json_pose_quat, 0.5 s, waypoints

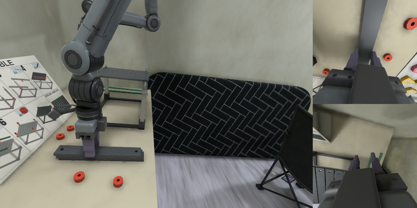R 373 -312 302, 20 -10 -98, -1 -100 10, 36. L 387 283 37, 0 0 -100, 36 93 0, 39. Base. Camera 393 688 381, -44 -80 -40, -89 44 12
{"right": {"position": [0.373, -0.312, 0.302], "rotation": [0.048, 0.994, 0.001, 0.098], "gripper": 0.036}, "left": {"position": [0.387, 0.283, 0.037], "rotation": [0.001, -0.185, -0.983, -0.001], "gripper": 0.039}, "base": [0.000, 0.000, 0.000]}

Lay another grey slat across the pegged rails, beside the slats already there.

{"right": {"position": [0.372, -0.312, 0.302]}, "left": {"position": [0.380, 0.268, 0.077], "rotation": [0.001, -0.185, -0.983, -0.002], "gripper": 0.029}}
